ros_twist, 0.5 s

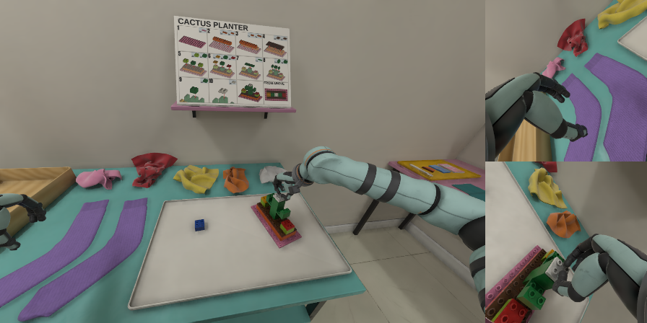R 571 -271 131, 0 0 -100, 98 22 0, 2, tips 15 28 89, 15 49 90, 5 36 62. L 522 336 187, 0 0 -100, -100 -8 0, 53, tips 13 -6 104, 18 -72 106, 3 -72 105. Base. Head -15 18. Camera 209 -24 502, 83 -24 -51, -25 -97 6

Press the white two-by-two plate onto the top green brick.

right_twist: {linear: {x: -0.002, y: 0.000, z: -0.028}, angular: {x: 0.00, y: 0.00, z: 0.00}}
right_gripper: {position: 0.005}
right_thumb: {thumb_x: 0.000, thumb_y: 0.000, thumb_z: 0.003}
right_index: {index_x: -0.001, index_y: 0.003, index_z: 0.003}
right_middle: {middle_x: 0.000, middle_y: 0.000, middle_z: 0.000}
left_twist: {linear: {x: -0.001, y: 0.000, z: 0.001}, angular: {x: 0.00, y: 0.00, z: 0.00}}
left_gripper: {position: 0.053}
left_thumb: {thumb_x: 0.000, thumb_y: 0.000, thumb_z: 0.000}
left_index: {index_x: 0.000, index_y: 0.000, index_z: 0.000}
left_middle: {middle_x: 0.000, middle_y: 0.000, middle_z: 0.000}
cmd_vel: {linear: {x: 0.000, y: 0.000}, angular: {z: 0.000}}
head: {pan: 0.00, tilt: 0.00}
